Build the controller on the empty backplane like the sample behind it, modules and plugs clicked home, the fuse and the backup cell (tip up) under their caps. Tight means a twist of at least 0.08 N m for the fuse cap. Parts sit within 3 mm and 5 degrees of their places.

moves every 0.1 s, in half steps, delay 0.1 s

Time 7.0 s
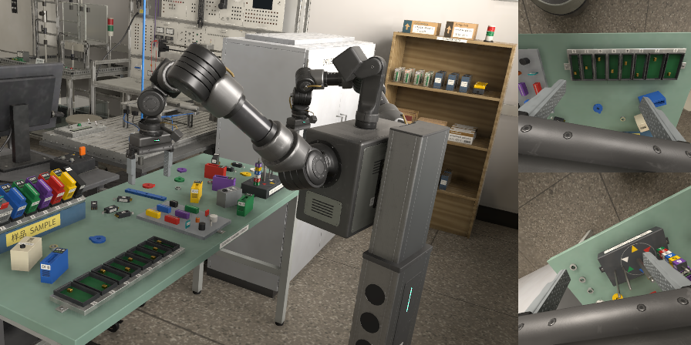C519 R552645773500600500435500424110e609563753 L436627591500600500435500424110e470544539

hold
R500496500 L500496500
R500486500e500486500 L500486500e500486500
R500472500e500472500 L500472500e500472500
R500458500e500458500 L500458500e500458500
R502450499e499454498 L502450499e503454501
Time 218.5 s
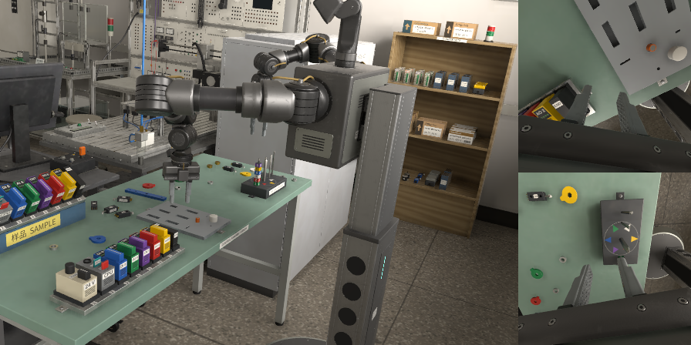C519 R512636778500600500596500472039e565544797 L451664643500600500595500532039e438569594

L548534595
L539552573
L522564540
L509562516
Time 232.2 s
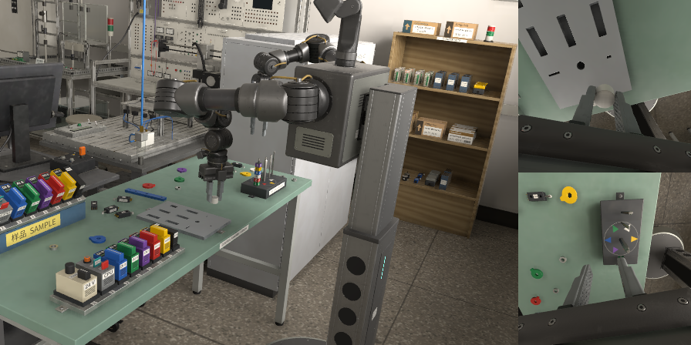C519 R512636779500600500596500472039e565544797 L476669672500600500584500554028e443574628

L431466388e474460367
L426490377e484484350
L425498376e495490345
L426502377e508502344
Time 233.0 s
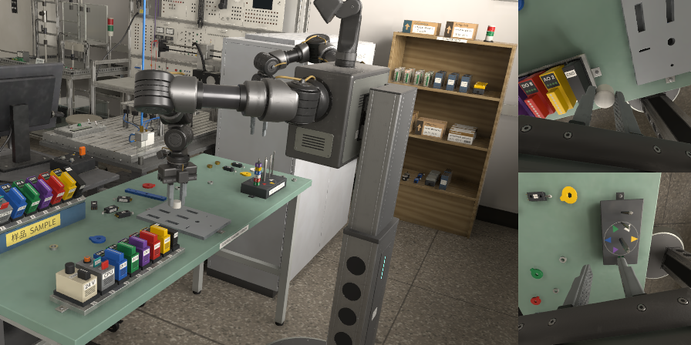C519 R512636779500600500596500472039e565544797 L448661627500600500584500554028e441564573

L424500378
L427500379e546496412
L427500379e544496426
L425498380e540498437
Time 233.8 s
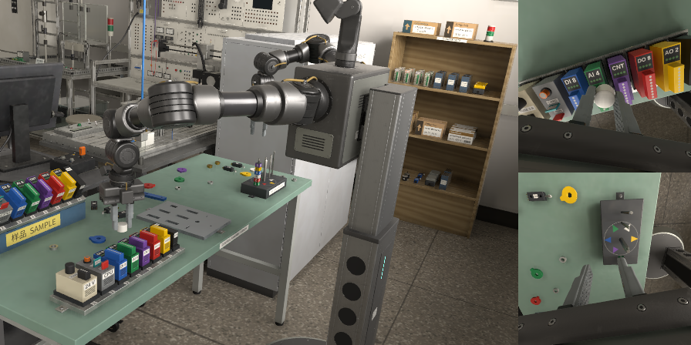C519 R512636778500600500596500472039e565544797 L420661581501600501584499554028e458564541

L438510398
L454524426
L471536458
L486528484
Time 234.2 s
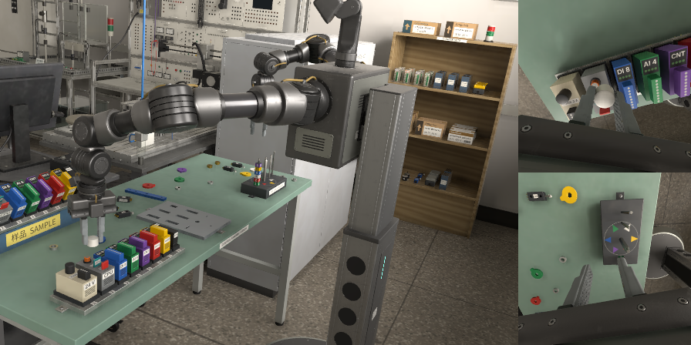C519 R512636778500600500596500472039e565544797 L406663557501600501584499554028e458566541

L496512495
hold
hold
hold
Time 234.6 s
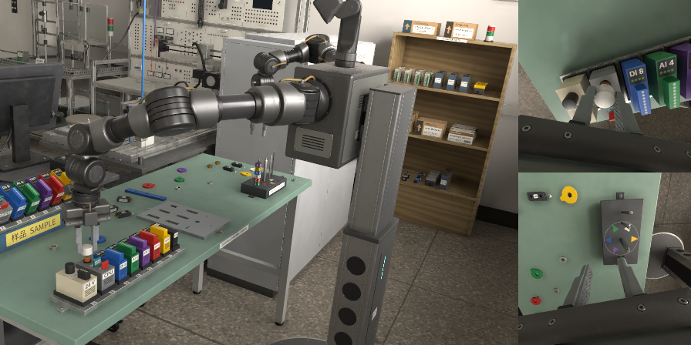C519 R512636779500600500596500472039e565544797 L404667555500600500584500554028e456568542

hold
L499500503
hold
L501500502
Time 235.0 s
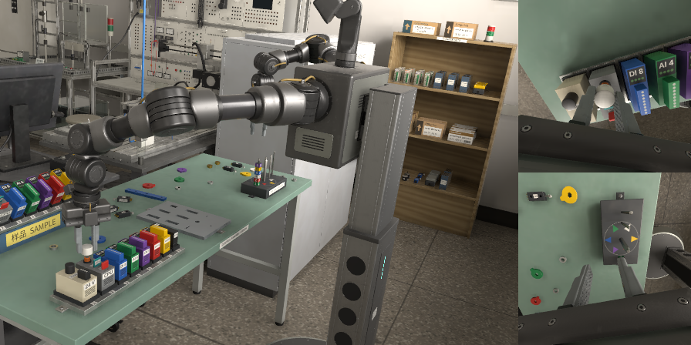C519 R512636778500600500596500472039e565544797 L404667555500600500584500554028e456568542

hold
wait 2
L500510500
L502520499
L502526499
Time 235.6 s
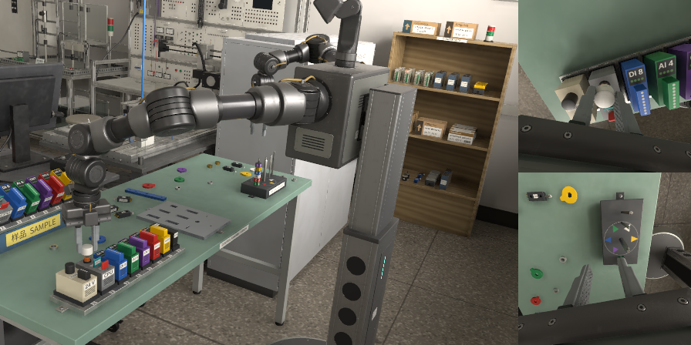C519 R512636778500600500596500472039e565544797 L404667555500600500584500554028e456568543

L500524500
L500522500
L499520503
L501520502
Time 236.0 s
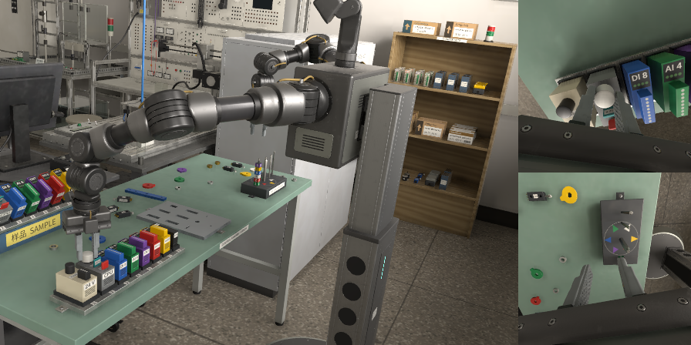C519 R512636778500600500596500472039e565544797 L404672555500600500584500554028e455570544

L500520500
L500522500
hold
hold
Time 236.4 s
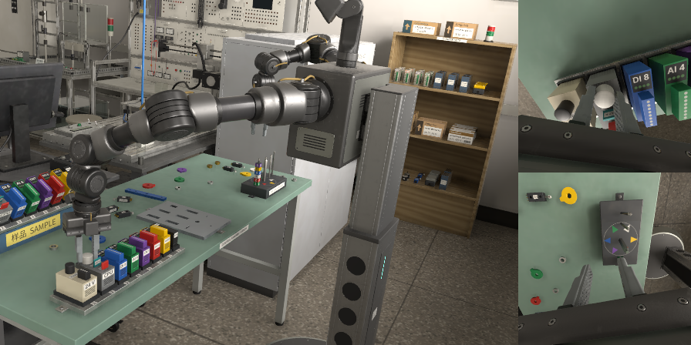C519 R513636779500600500596500472039e565544797 L404673555499600500584501554028e455571545

L500510500
L502500499
hold
L500498500
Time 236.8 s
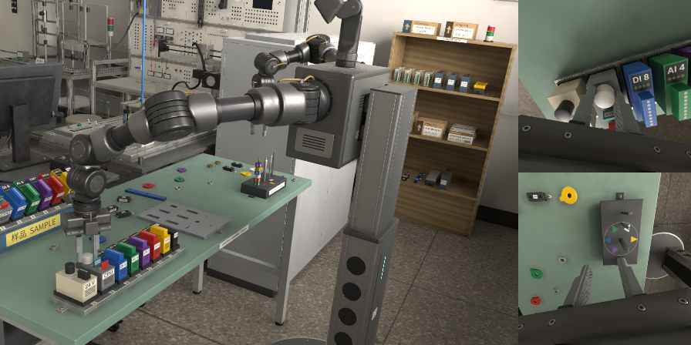C519 R512636779500600500596500472039e565544797 L404673555500600500584500554028e455571544

hold
hold
hold
L501500502500500500510
L501500502500500500509
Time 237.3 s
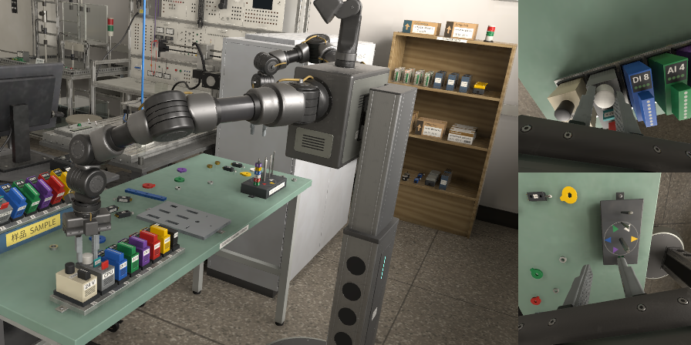C519 R512636779500600500596500472039e565544797 L404673555500600500584500554028e455571544

hold
L500496500
L501476502
L504452509
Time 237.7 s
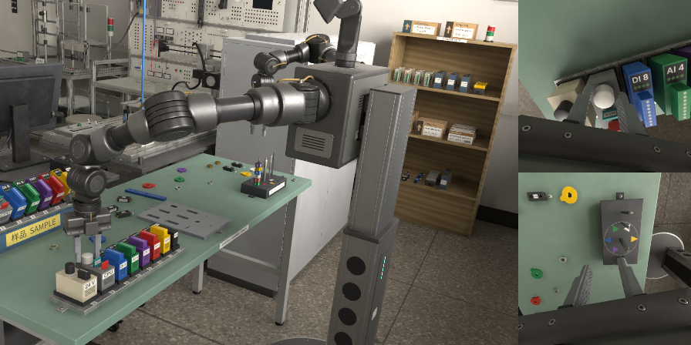C519 R512636779500600500596500472039e565544797 L404673555500600500584500554037e455571544

L515434539
L527428571
L536426598
L541430609500500500540
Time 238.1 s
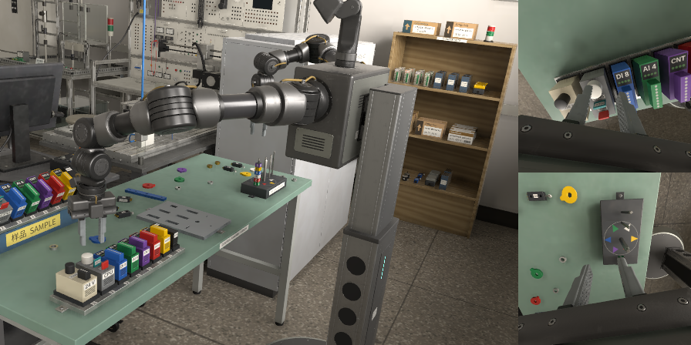C519 R512636778500600500596500472039e565544797 L407662563499600500584500554037e457566541

L543434617501500497540e486466522
L543436617501500497540e478460534
L544436619499500498533e471454548
L544438614e471454552
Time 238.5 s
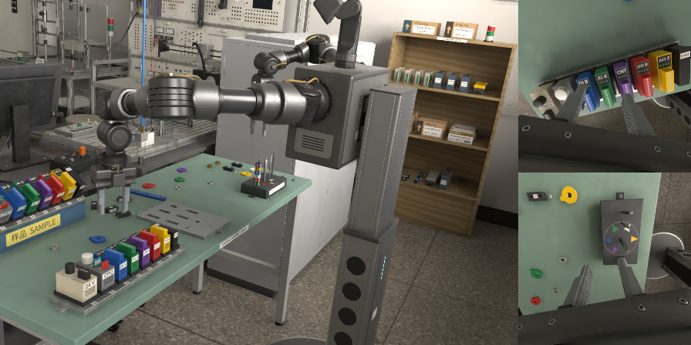C519 R512636778500600500596500472039e565544797 L415648585500600500584500554061e455559544

L537448599e474454551
L529458577e481456546
L517476543
hold
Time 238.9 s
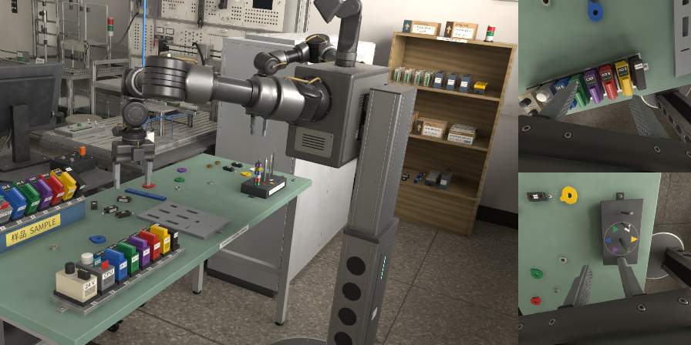C519 R512636779500600500596500472039e565544797 L422638603499600500584501554080e450550554

hold
hold
L500500500
hold
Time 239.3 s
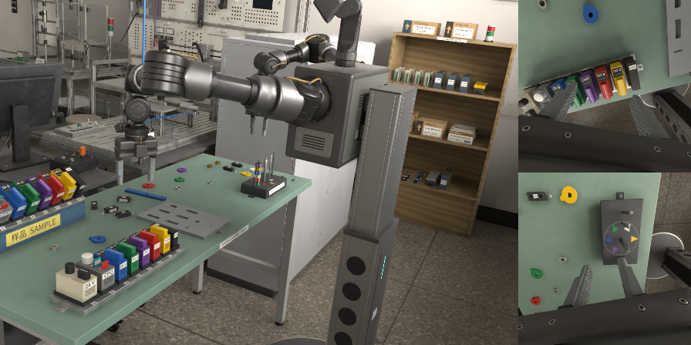C519 R512636778500600500596500472039e565544797 L423636606500600500584500554080e450549556

hold
hold
hold
hold
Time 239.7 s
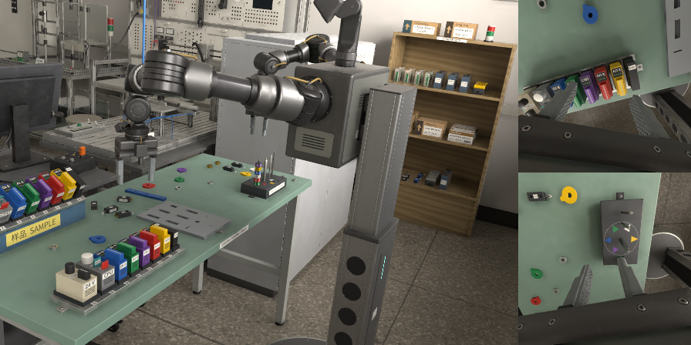C519 R512636779500600500596500472039e565544797 L423636607500600500584500554080e450549556

hold
hold
hold
hold
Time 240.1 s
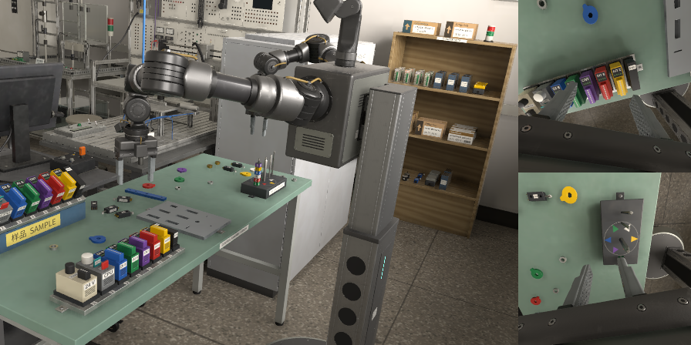C519 R512636779500600500596500472039e565544797 L423636607500600500584500554080e450549556

hold
hold
hold
hold
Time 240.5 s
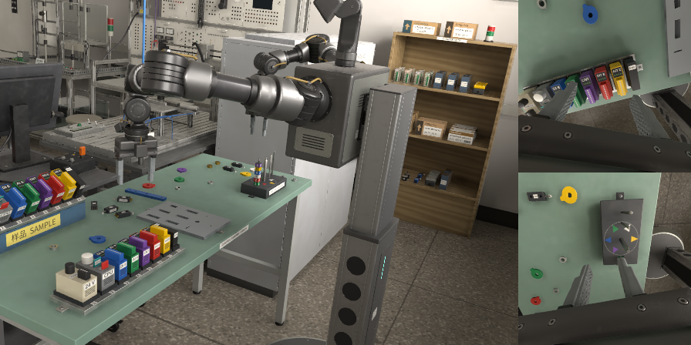C519 R512636779500600500596500472039e565544797 L423636606500600500584500554080e450549556

done
